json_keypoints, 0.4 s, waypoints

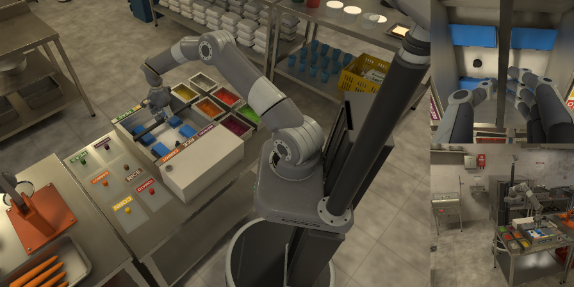R 657 -357 946, 0 0 -100, 82 -57 0, 15, tips 0 -20 176, 30 19 178, 0 19 177, -30 19 178. Base. Camera 144 606 1929, 18 -64 -75, -98 -21 -5
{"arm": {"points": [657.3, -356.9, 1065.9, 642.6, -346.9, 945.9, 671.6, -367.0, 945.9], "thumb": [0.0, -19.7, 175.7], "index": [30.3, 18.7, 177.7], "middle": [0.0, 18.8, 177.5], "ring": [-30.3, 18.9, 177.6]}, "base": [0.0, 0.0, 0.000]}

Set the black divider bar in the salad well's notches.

{"arm": {"points": [652.2, -356.6, 1058.4, 643.5, -350.7, 938.4, 660.4, -362.4, 938.4], "thumb": [0.0, -9.7, 172.2], "index": [30.3, 13.5, 176.0], "middle": [0.0, 14.4, 175.9], "ring": [-30.3, 13.7, 176.0]}}
